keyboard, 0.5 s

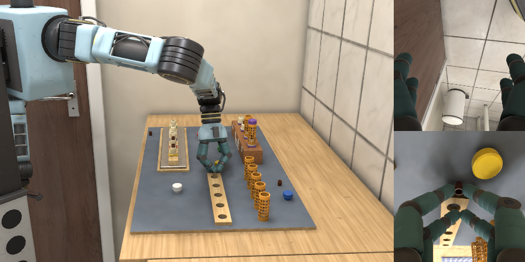R 55 528 1149, 8 94 -33, 98 -1 22, 8, tips 19 -13 130, 19 11 130, -19 8 129, -19 -6 129. L -712 877 1454, -29 95 11, 7 14 -99, 112, tips 19 66 131, 19 -66 131, -19 -66 131, -19 66 131. Base. Camera 1463, 0 34 94, 100 0 0

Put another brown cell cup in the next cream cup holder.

R> a23 r42 w34 x8 thumb 0 1 0 index 0 -1 -1 ring 0 1 0
